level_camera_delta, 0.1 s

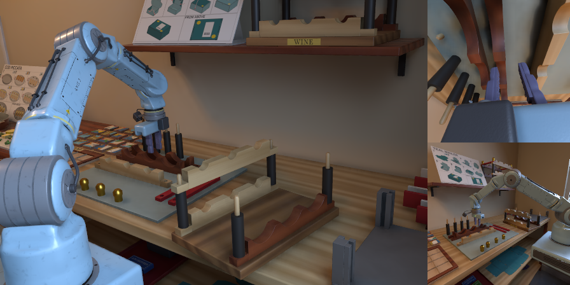R -203 405 1277, 1 100 0, -52 0 -85, 31. Camera 492, -2 30 95, 100 6 0

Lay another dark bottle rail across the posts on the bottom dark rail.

R483512527501511501500
